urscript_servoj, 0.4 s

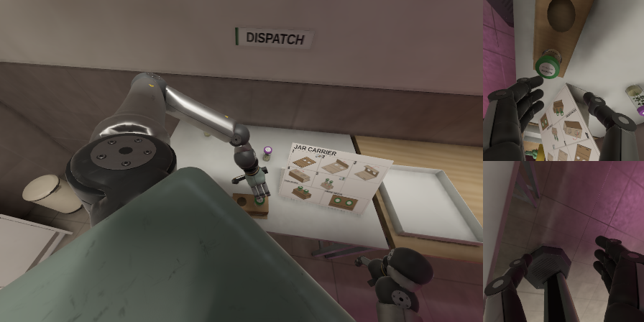R joints -2 25 -25 116 24 -111 120, 409 -277 125, 1 -25 -97, -45 -87 22, 101, tips 0 -60 145, 23 58 147, 0 58 147, -23 58 147. L joints 70 67 -105 127 -46 -27 10, 399 225 154, 23 -24 -94, 59 80 -6, 63, tips 0 41 145, 23 -40 146, 0 -40 147, -23 -40 147. Torso joints 900. Base. Head 45 54. Camera 104 52 816, 41 41 -81, 71 -70 0
servoj([-0.0274, 0.4378, -0.4343, 2.0188, 0.4249, -1.9375, 2.0882]) # right
rq_move(52) # right
set_thumb([0.000, -0.060, 0.145]) # right
set_index([0.023, 0.058, 0.147]) # right
set_middle([0.000, 0.058, 0.147]) # right
set_ring([-0.023, 0.058, 0.147]) # right
servoj([1.2277, 1.1706, -1.8251, 2.2112, -0.7963, -0.4701, 0.1769]) # left
rq_move(127) # left
set_thumb([0.000, 0.041, 0.145]) # left
set_index([0.023, -0.040, 0.146]) # left
set_middle([0.000, -0.040, 0.147]) # left
set_ring([-0.023, -0.040, 0.147]) # left
set_torso([0.900])
set_base([0.000, 0.000, 0.0000])
set_head([0.7912, 0.9506])

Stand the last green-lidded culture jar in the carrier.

rq_move(51) # right
set_middle([0.000, 0.057, 0.147]) # right
set_ring([-0.023, 0.057, 0.147]) # right
servoj([1.2721, 1.2265, -1.7441, 2.0013, -0.7661, -0.1609, 0.0063]) # left
rq_move(121) # left
set_thumb([0.000, 0.043, 0.145]) # left
set_middle([0.000, -0.041, 0.147]) # left
